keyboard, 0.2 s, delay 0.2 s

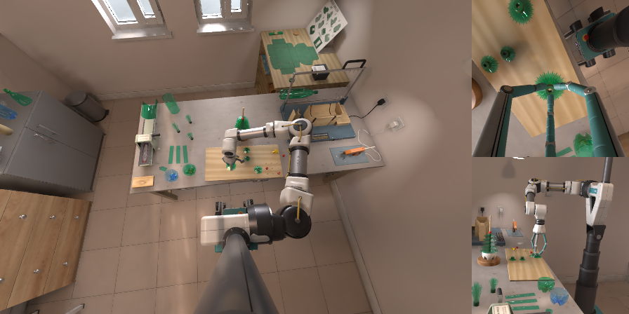R -37 1056 360, 0 100 0, -81 0 -59, 17, tips 0 -15 199, 12 7 199, -13 8 199. Base. Camera 1158, 0 93 37, 100 0 0

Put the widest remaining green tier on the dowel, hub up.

> d8 r35 w29 x15
